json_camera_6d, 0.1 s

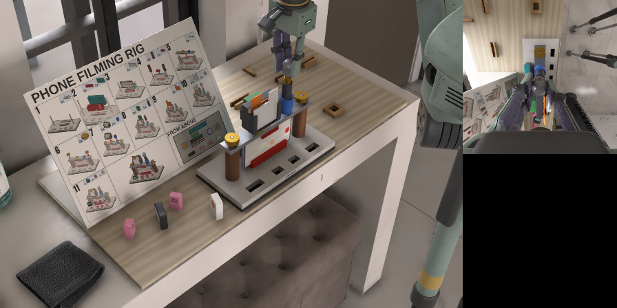R 119 -186 1363, 0 74 67, 68 49 -55, 25. Base. Camera 1039, 0 -74 -68
{"arm": {"position": [0.119, -0.186, 1.363], "rotation": [0.737, -0.458, 0.497, 0.676, 0.494, -0.546], "gripper": 0.025}, "base": [0.000, 0.000, 0.000]}

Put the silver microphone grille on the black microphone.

{"arm": {"position": [0.119, -0.181, 1.366], "rotation": [0.737, -0.459, 0.497, 0.676, 0.494, -0.546], "gripper": 0.015}, "base": [0.000, 0.000, 0.000]}
